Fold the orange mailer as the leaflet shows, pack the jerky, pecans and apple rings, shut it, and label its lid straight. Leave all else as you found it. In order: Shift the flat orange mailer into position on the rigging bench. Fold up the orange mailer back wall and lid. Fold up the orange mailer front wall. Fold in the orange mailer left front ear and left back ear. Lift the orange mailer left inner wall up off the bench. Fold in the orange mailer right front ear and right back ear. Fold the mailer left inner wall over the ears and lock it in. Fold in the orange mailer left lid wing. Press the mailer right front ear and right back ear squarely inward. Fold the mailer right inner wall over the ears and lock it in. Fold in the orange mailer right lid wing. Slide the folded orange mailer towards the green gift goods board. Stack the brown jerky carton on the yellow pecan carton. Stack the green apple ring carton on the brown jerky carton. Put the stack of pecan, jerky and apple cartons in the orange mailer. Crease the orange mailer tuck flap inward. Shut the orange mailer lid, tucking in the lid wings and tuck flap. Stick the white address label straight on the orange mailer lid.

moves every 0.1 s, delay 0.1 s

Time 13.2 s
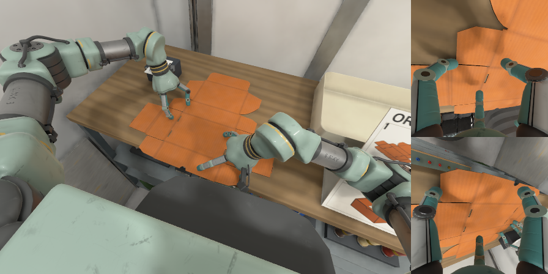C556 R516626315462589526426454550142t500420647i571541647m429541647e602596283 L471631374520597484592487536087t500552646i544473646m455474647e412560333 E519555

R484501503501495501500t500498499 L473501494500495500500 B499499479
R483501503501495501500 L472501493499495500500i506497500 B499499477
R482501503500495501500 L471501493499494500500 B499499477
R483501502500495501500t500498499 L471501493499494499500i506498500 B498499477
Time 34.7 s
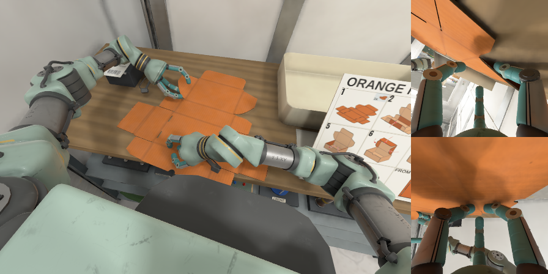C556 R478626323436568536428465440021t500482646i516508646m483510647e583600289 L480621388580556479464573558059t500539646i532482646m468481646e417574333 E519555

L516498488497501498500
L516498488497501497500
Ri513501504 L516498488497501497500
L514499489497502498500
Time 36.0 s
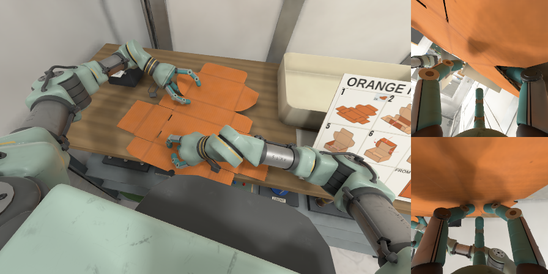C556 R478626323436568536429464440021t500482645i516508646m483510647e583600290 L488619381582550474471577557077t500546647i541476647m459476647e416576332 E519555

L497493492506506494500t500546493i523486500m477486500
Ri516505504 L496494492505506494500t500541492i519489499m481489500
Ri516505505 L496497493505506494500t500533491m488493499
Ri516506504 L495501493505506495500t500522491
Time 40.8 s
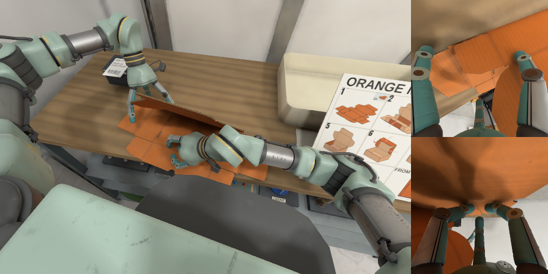C556 R478626323436568536429464440023t500481646i517510646m483510647e583600290 L456618360515593466597479487142t500577649i578457644m429459647e401557327 E519555

L504504508509520501500t500501500
Rt500481505 L504504508508520501500t500501500i498501501
Rt500481505 L504503506507517501500t500501500
L502502504505510501500t500501499
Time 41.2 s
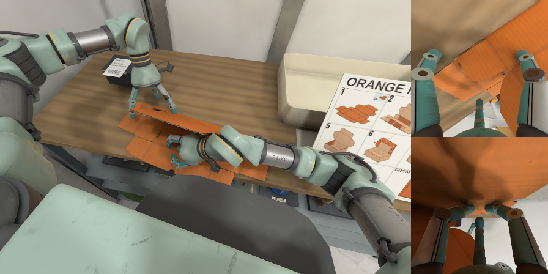C556 R478626323436568536429464440023t500481646i517510646m483510647e583600290 L457620364507596474590483459142t500580648i572459646m429459646e404555329 E519555

Rt500482505i517503504 L501501501t500501499
Lt500501500
hold
hold
Lt500499500
Rt500483505
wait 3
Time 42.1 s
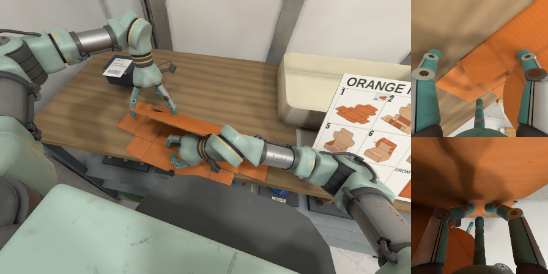C556 R478626323436568536429464440023t500481646i517510646m483510647e583600290 L457620365506597476588484456142t500581647i571459647m429459646e404555329 E519555

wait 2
Rt500484505
hold
Ri518503505 Lt500499501
hold
Lt500498501
hold
L500500500t500499500
Rt500485505 L502496506502502502500
L504492513504503504500
L505489518505504504500
Rt500485504 L504490520506505504500
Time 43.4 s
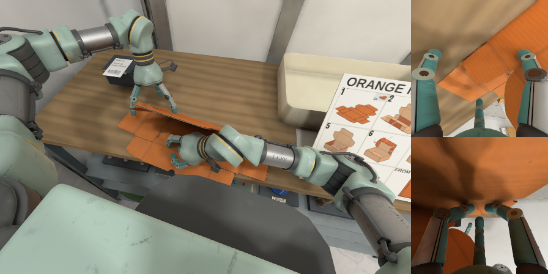C556 R478626323436568535429464440023t500481646i517510647m483510647e583600290 L458618368503598479587487453142t500582647i571459647m429459647e407553331 E519555

L499493523506504504500
L494496525507504503500
L488499527506503503500
L485500528506503502500
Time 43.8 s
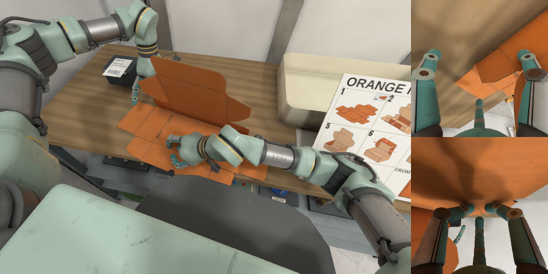C556 R478626322435568535429464439023t500481646i517510647m483510647e583600289 L457616377498599486585494448142t500581647i571459647m429459647e411551333 E519555

Rt500486505i519503505 L482502528
L477504527
L474499524502497500500
L472491518504493499500t500501500
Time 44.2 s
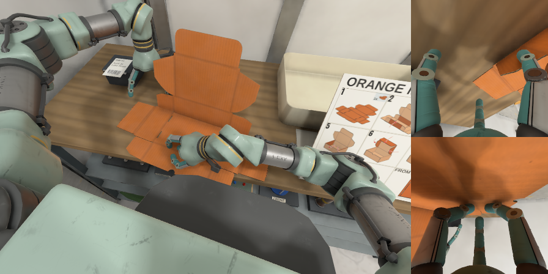C556 R478626322435568535429464439023t500481646i517510647m483510647e583600290 L451617386496599490584498446142t500581647i571459647m429459647e413551335 E519555

Ri519503504 L472479509506487499500
L473470499507483499500
Ri519502504 L478462487506481499500
L483461480505482499500
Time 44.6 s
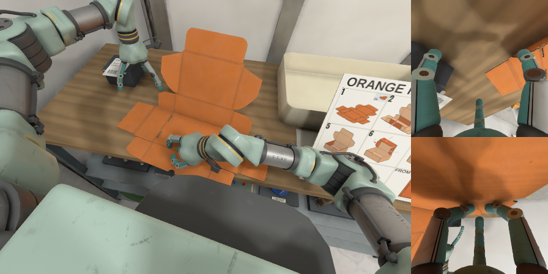C556 R478626322436568535429464440023t500481646i517510646m483510647e583600289 L439610391499600497592500462142t500582647i571459647m429459647e404547329 E519555

L491473484503488499500
L497487492
hold
Ri520502505
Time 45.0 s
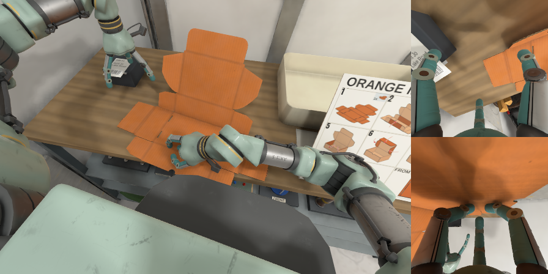C556 R478626323436568536429464440023t500481646i517510646m483510647e583600290 L436601386500600501597500475142t500582647i571459647m429459646e399544326 E519555

hold
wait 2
Rt500486504 L500499500
L500500501
hold
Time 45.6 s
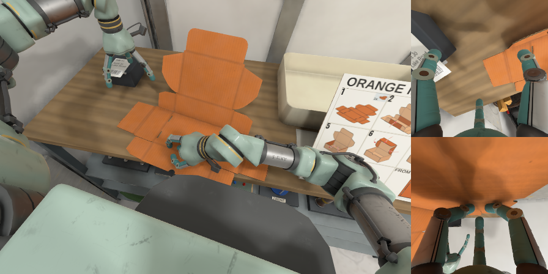C556 R478626323436568535429464440023t500481646i517510646m483510647e583600290 L436601386500600500597500475142t500582647i571459647m429459646e399544326 E519555

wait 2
L501499500
R502513500 L503499502 B499500502
R504513502498502498500 L507499505500501500500 B498499505
R506513504498503498500 L511499507500502500500 B497498509
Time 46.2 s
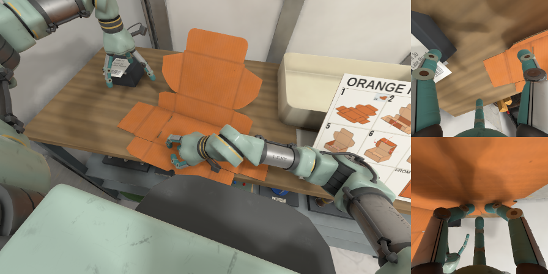C556 R478626323435568535429464440023t500481646i517510646m483510647e583600289 L436601387500600500597500475142t500582647i571459647m429459646e400544326 E519555

R508513506498504499500t500487505i521502505 L515498510500503500500 B496497513
R511513507498505499500 L519499513500504500500 B495496516
R512513509498505499500 L522499516500504500500 B494495519
R514513509498505499500e507502495 L525499517500505500500 B493495521
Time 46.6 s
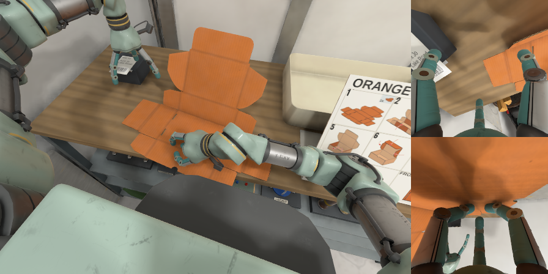C556 R481626325437568538427464442023t500481646i517510647m483510647e585600289 L441601390500600500596500471142t500582647i571459647m429459646e405544330 E519555

R515513509498506499500 L526499517500505500500 B493495521
R515513509498506499500 L527499517500505500500 B493495521
R515513509497506499500 L527499517500505500500 B493495521
R515513508497505499500 L526499516501505500500 B494496520
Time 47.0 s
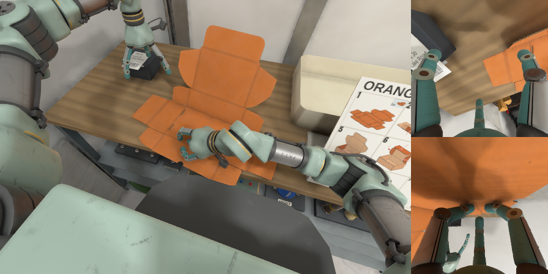C556 R486626330439567542423464447023t500481646i517510647m483510647e588600288 L451601397500600499594500465142t500582647i571459647m429459646e416543336 E519555

R513513507497505499500t500488504 L524499513501504500500 B494496518
R511513506498504499500i521502504 L520500512500504500500 B495496516
R509513504498503499500 L516500509500503500500 B496497513
R507513502497503499500 L512499506 B497498509
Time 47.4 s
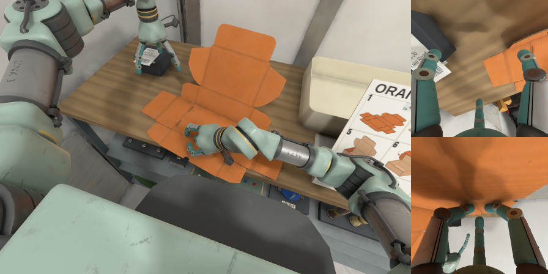C556 R491626334442568545420464451023t500481646i517510647m483510647e591600286 L460601403500600500592500460142t500582647i571459647m429459646e428543340 E519555

R504513501 L507499503 B498499504
Ri522502504 L503499501500501500500
hold
hold
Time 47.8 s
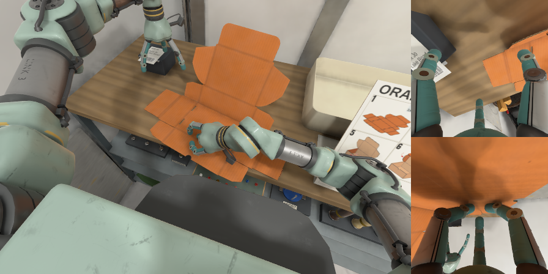C556 R493626335443568546419464453023t500481646i517510647m483510647e592600286 L463601405500600500591500458142t500582647i571459647m429459646e433543341 E519555

hold
R500499499500500500500
L500499499
hold
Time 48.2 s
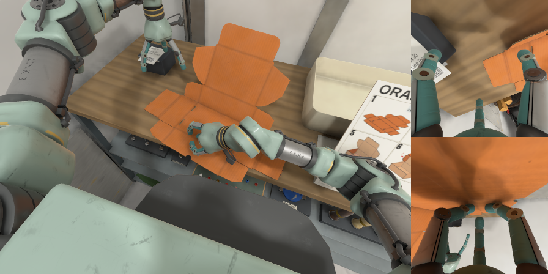C556 R493625335442568546420463453024t500480646i518510647m483510647e592600286 L463601405500600499591500458142t500582647i571459647m429459646e433543341 E519555

Rt500495501i516502503
Rt500497501i514502504
Rt500498500i513502503
Rt500500499i512502503
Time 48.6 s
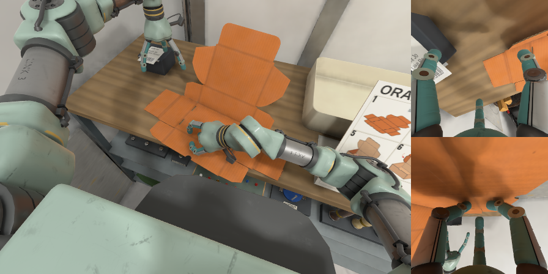C556 R493624335442567547420464453031t500474649i523510648m483510647e592599285 L463601404500600499591500458142t500582647i571459647m429459646e433543340 E519555

Rt500501500i511502503
Rt500503500i510502503
Rt500503499i509502502
Rt500504499i509501502e501497502
Rt500503499i508501502e505484508
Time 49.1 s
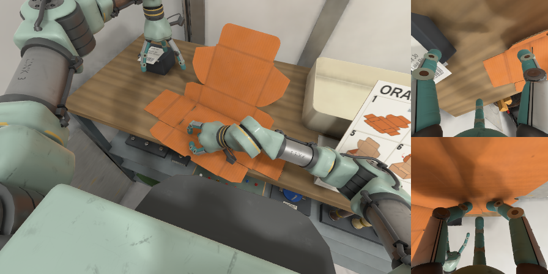C556 R493625334442567546420463453028t500477648i521511648m483510647e592599285 L463601404500600499591500458142t500582647i571459647m429459646e433543340 E519555

R500502499t500503499i508501502e508472514
Ri508501502e508464517
Ri507501502e506462517
Re504460517
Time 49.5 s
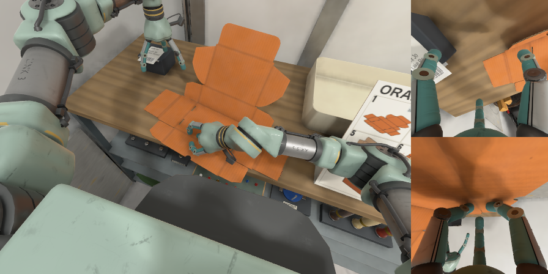C556 R493625334442567546420463453026t500480647i520511647m483510647e594591289 L463601404500600499591500458142t500582647i571459647m429459646e433543340 E519555

Ri506501502e502461516
Re499463515
Ri505500502
hold
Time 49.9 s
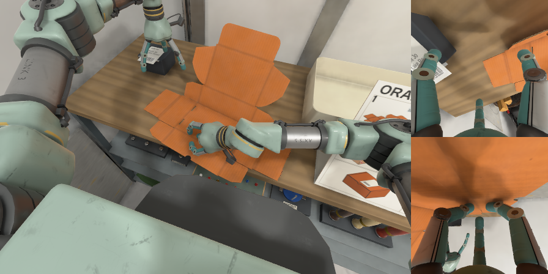C556 R493625334442567546420463453025t500480647i520511647m483510647e595577295 L463601404500600499591500458142t500582647i571459647m429459646e433543340 E519555

hold
Ri505499501
Ri504499501
hold
Rt500505500i496497500m505497500 L501498495500497500500t500494500i494503500m506504500
R501499499i495497500 L501497489500490500500t500488500i489506500m511506500
R500497499499500499500t500505500i494496499m505497500e499501500 L502496483500484500500i490505500m510506500
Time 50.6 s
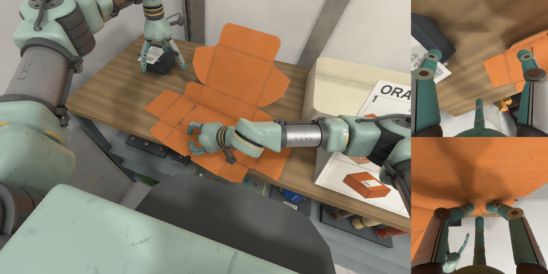C556 R493625334442568546420463453021t500483647i517510647m485509647e595574296 L463601404500600499592500460139t500578647i567461647m433461647e431543340 E519555

R500495499t500505500i495496499m505497499e499501500 L502495480500481500500t500492499i491505499m509505499
R499494498499500499500t500505500i495497500m505497500e499502500 L502495479500480500500t500494500i491505500m510506500
R500494498t500505500i495497500m505497500e498502500 L502495479500479500500t500495500i490506500m510506500
R500493498500500499500t500505500i495497500m504498500e499504499 L503495479500479500500t500494500i490506500m511506500
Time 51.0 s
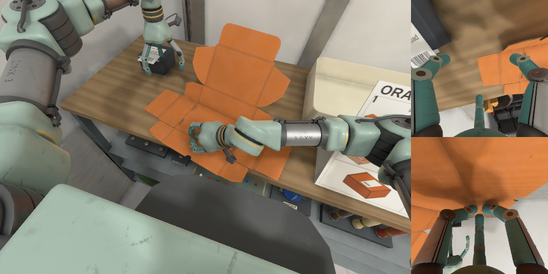C556 R493624334443569545419464454007t500489647i511506647m490505647e595575296 L464600397500600500599500484112t500566647i555468647m446469647e424543338 E519555

R501492498t500505500i495497500m505497500e500503499 L502496479500479500500t500493500i490506500m510506500
R501491498t500505500i495497500e499500500 L502496479500479500500t500492500i490506500m510506500
R500489498t500504498i494497497m506497497e500497501 L502497478500480500500t500492500i490506498m510506497
R500489499500500500500t500506497i493496496m507496496 L503498478500480500500t500491499i490506494m510506493
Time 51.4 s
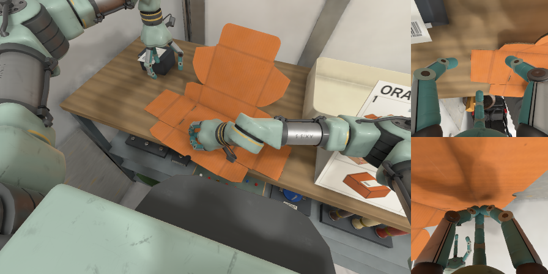C556 R493622334444569545419464454000t500493648i507504648m493504648e595575296 L464599390500600500599500511087t500557647i543475647m458476647e418544335 E519555

R501489500 L504499477500480499500t500491500i490506490m511506489
R503491501 L505501475499479498500t500491500i490505488m505503494
R505493502500499500500 L506503474499480498500t500488494i496502494m504502494
R506495503500498500500 L507505472499480498500t500488490i497502495m503502495
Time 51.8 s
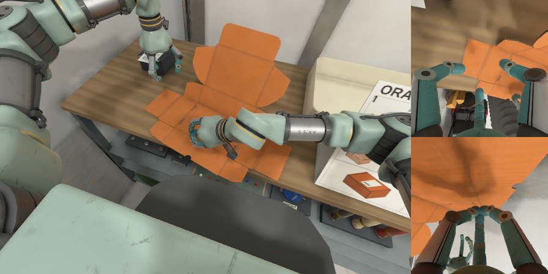C556 R493619334444569545419464454000t500493647i507504647m494504648e595573296 L466599383502600500594498533062t500548647i530483637m470482637e414545334 E519555

R509497505500497500500 L508506471500480497500t500489488i499501498
R510498507500496500500 L509508470500479496500t500490494i494503496m505503497
R511499508500496500500 L510510469500480495500t500502502i500500499m500500499
R511499508500496500500t500505498 L510511468499480495500t500501500i501499501m499499501
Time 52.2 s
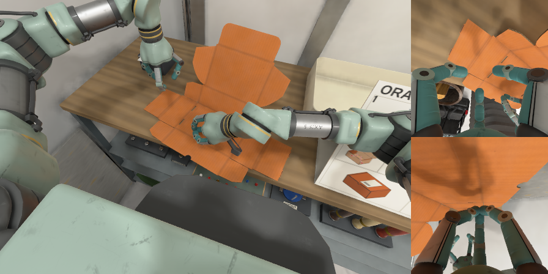C556 R496618336442570543421464451000t500493647i507504647m494504648e598571295 L468602373505600501582495557047t500532635i527485632m473485632e408550331 E519555

R512500508500496500500 L510512467499480495500t500497497i497502499m503502499
R513501508500496500500 L511512467500480495500t500489495i488507494m512507494
R512501508500496500500e509491497 L511513467500480495500t500500499i501499500m499499500
R512500508500496500500 L511512467500480495500t500503499m495497502
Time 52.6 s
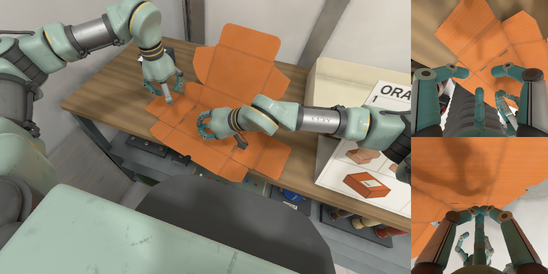C556 R501618340440570539424464446000t500493647i507504647m494504648e602569294 L473607359512599503562490578033t500527633i520488629m480488629e402559327 E519555

R512499509500496500500 L511512467499480495500
R512500509500496500500 L511512467499480495500i504498502
R512501508500496500500t500504498m506497497 L511513467499480496500
R512500508500495500500i494497497 L511512467500480496500
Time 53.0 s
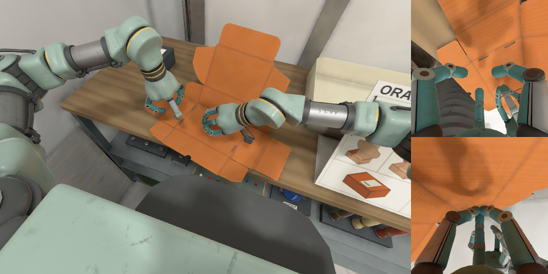C556 R504619344438570536426464443000t500493647i507504647m494504648e604566293 L476612349516598506542488590047t500532633i527484632m473484632e400564325 E519555

R512500508500495500500 L511512466500480495500
R512499509501496500500e502493500 L511512466500480495500
R512500508500496500500e502493500 L511513466500480495500
R512500508500496500500t500504497 L511512467500480495500
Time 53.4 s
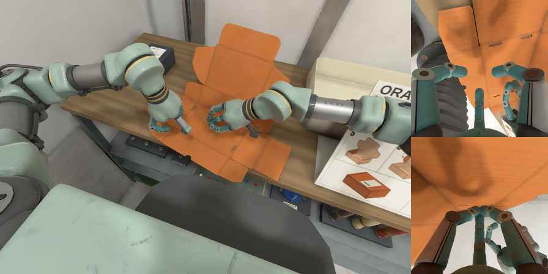C556 R508619347436570532430464439000t500493647i507504648m494504648e606564293 L480617337520597511517486597048t500532633i528484633m473484632e400570323 E519555

R512500508500496500500 L511512467499480495500
R510500507500497500500 L510510472499482496500
R506499503500498501500t500504498 L506507482
hold
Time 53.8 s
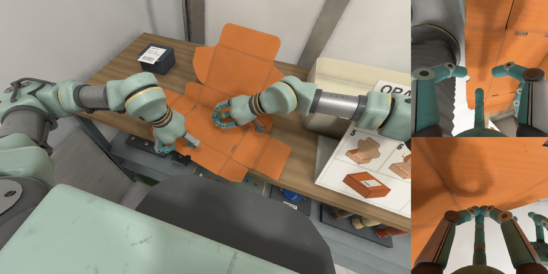C556 R513620351435570529433464435000t500493647i507504647m494504648e606563292 L484622326523596516491486599048t500532633i528484633m473484632e403578323 E519555

L501499498500499500500
hold
hold
hold
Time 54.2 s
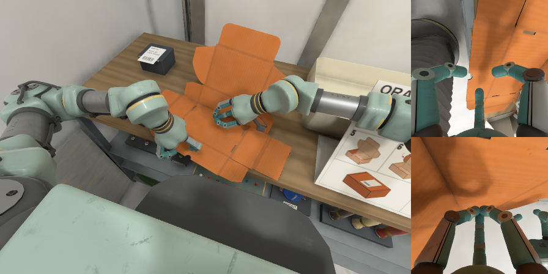C556 R513620351434569528434463435000t500493647i507504647m494504648e607563292 L485623324523596517487486598048t500532633i528484633m473484632e404579323 E519555

hold
hold
R500499500
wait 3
R500507498501500499500 L501507498501504498500
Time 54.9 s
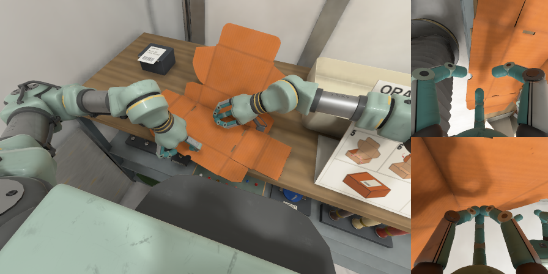C556 R513620351434569529434464435000t500493647i507504647m494504648e606563292 L485623324523596516487486598048t500532633i528484633m473484632e404579323 E519555

R500514498 L502515496502508497500
R500517498 L501518495502509497500
R499514498 L502515496502508497500
R500512498 L502512498502507498500
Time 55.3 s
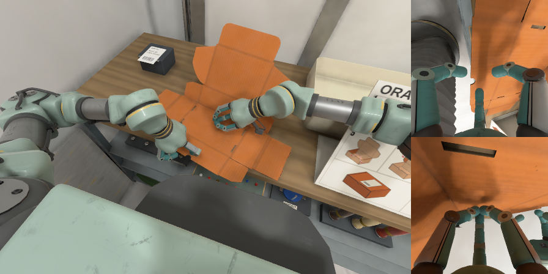C556 R513625351435570529433465434000t500493647i507504647m494504648e606566292 L486628323527595516495485599048t500532633i528484633m473484632e401582320 E519555

R500510498i495497497m505497497 L502510498502506498500
R501510498 L501506498
R500512498t500513492i482489487m519489486
R500512497t500523485i471481474m531482473
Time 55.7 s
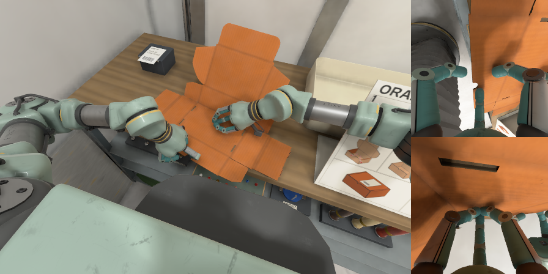C556 R513627352434569530434465434000t500495645i505506647m494505647e605569293 L486631323530594516501483598048t500532633i528484633m472485632e399584318 E519555

Rt500527480i466478465m536478464
hold
Ri467477466
Rt500526481m536478464 Lm500499501
L501499500
L503499504
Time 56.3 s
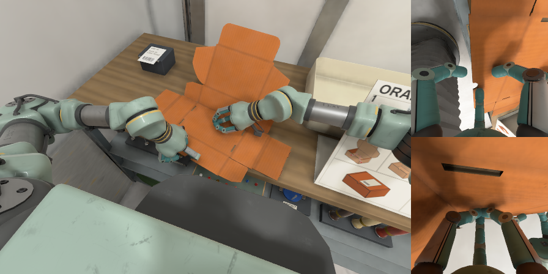C556 R513627353434569530434465434000t500498644i504506646m494505647e605569292 L486631323530594516501483598047t500532633i528484633m472484632e399584318 E519555

L505499507
L505497507m499499501
L504493505
L503489504
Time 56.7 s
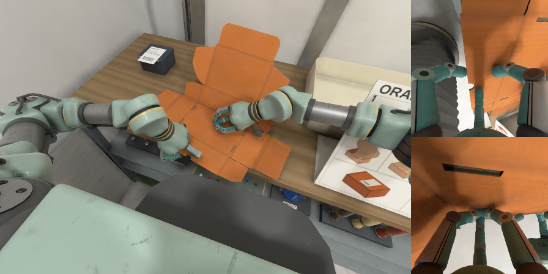C556 R513627353434569530433465434000t500498644i504507646m494505647e605569292 L487631326530594516501483599048t500532633i528483633m473483633e400584319 E519555

L503486504m499500500
L503483504i498502499m500501500
L504480506500500500500
L505478509499497501500i497504498
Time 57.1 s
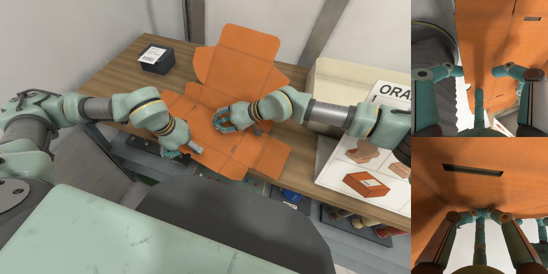C556 R513627353434569530433465434000t500498644i504507646m494505647e605569292 L488627327530594516501483599050t500532633i530481634m472483633e401582321 E519555

L507478512499494502500i496505498
L508478515498489504500i495507497
L508480518497486505500
L509482520496483505500i494508497
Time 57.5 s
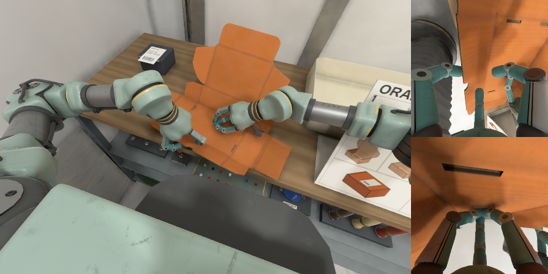C556 R513627353434569530433465434000t500498644i504507646m494505647e605569292 L490620330527595516494485599051t500532633i530480634m472484633e406578326 E519555

L509485522496481506500
L510487523495481506500i495507498
L510490524495481505500i496506498
R499510495498499499500 L509494524494482501500
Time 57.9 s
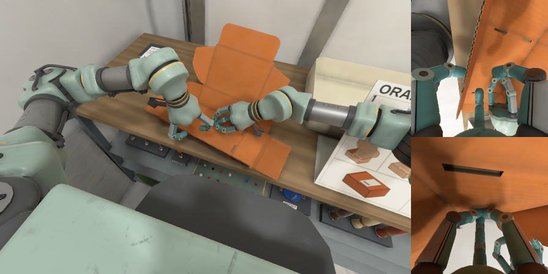C556 R513627353434569530433465434000t500498644i504507646m494505647e605569292 L492615338516597516473489596048t500532633i528484633m472484633e415574332 E519555

L509498523493484497500
Ri467476466 L509502521493490491500
Rt500525482 L509505519493495485500
L507507516494498481500i496504498
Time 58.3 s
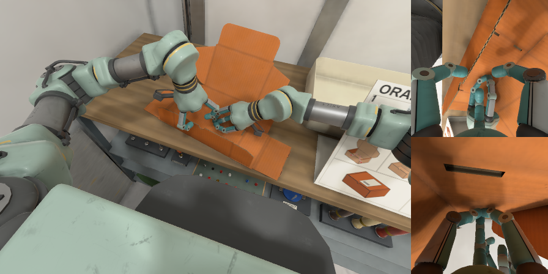C556 R513628353434569530434465433000t500498644i504507646m494505647e605569292 L496614347518598509454501589047t500532633i528486632m472484633e418577332 E519555

L505509514495499479500
L504510511496500479500i497502499
L503510509496500480500i498501500
L502507506497500486500i500500501
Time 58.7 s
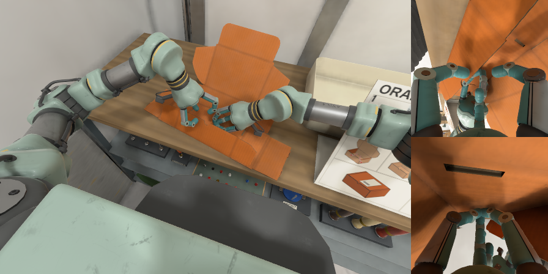C556 R513627353434569530434465434000t500498644i504507646m494505647e605569292 L499617351540592503455517588045t500532633i525487630m472484633e413585327 E519555

Li501499502
Li502499502
Li503498503
Li503498503
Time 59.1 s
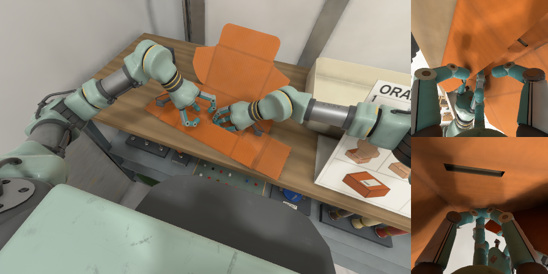C556 R513627353434569530434465434000t500498644i504507646m494505647e605569292 L500618353551586500457525587045t500532633i525486630m472484633e410590323 E519555

Li504498503
Li505498503
Li505497504
Li506497504
hold
Li506497504
Li507496504
hold
Li507496504
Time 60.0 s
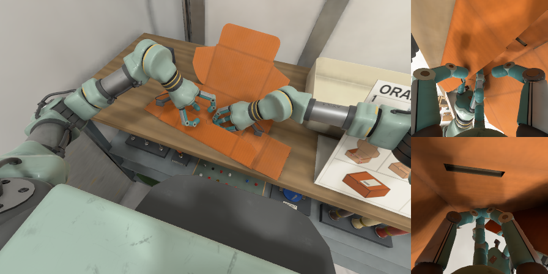C556 R513627353434569530434465434000t500498644i504507646m494505647e605569292 L500618353551586500457525587049t500532633i529483634m472484633e410590323 E519555

Li504499502
hold
Li501501501
Li500502500
Li499502500
Li498503500
Li498503499
Li497504499
Li497504499
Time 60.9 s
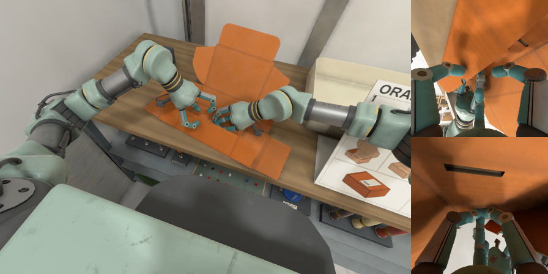C556 R513627353434569530434465434000t500498644i504507646m494505647e605569292 L500618353551586500457525587050t500532633i531482634m472484633e410590323 E519555

L500499499501500501500i496504499
L498495495502500506500i496504498
L495491489503500512500i496504498
L492489484504500515500i496504498
L489491481504500514500
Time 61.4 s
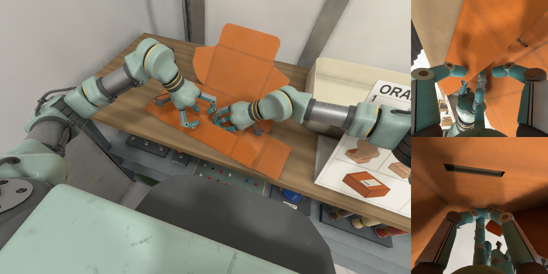C556 R513627353434569530434465434000t500498644i504507646m494505647e605569292 L499617351545589502456520587048t500532633i529484633m472484633e411587325 E519555

L487494479504500513500
L486498477503500512500
L486501475503500511500i499501500
L486501476503500511500i500499500
